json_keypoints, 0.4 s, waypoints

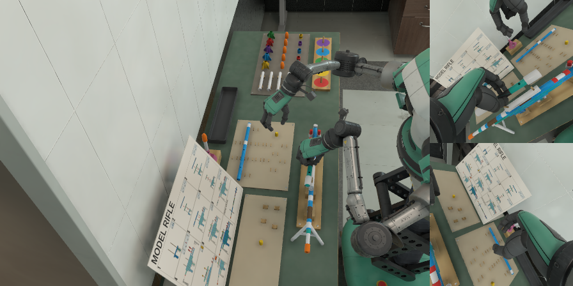R 547 -112 1066, 0 0 -100, 88 48 0, 36, tips 15 21 124, 24 72 125, 6 72 125, -10 40 66, -21 39 59. L 433 43 1039, 0 0 -100, -98 20 0, 11, tips 15 -31 124, 23 -58 125, 6 -57 126, -9 -40 61, -20 -38 57. Base. Camera 540 981 2188, 15 -66 -74, -99 -9 -12
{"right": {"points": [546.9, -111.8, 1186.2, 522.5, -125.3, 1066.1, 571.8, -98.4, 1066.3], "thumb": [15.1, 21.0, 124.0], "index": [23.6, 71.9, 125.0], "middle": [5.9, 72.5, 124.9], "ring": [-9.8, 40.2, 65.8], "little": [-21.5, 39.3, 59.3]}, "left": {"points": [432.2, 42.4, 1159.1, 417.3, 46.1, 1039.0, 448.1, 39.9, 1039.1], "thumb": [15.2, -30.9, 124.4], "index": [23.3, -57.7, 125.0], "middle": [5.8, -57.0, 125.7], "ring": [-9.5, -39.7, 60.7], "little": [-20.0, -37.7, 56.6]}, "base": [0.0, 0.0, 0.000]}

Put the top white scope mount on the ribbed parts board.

{"right": {"points": [534.8, -97.4, 1182.7, 509.9, -109.5, 1062.7, 560.2, -85.6, 1062.8], "thumb": [15.2, 21.1, 124.0], "index": [23.6, 71.9, 124.9], "middle": [6.0, 71.8, 124.8], "ring": [-9.8, 40.3, 65.9], "little": [-21.5, 39.5, 59.3]}, "left": {"points": [465.2, 83.0, 1169.5, 456.6, 88.6, 1049.5, 474.1, 78.7, 1049.5], "thumb": [16.1, -41.9, 121.5], "index": [22.7, -53.6, 124.0], "middle": [5.6, -51.2, 122.8], "ring": [-9.6, -39.9, 60.1], "little": [-19.8, -38.4, 56.4]}, "base": [-0.1, 0.2, -0.001]}
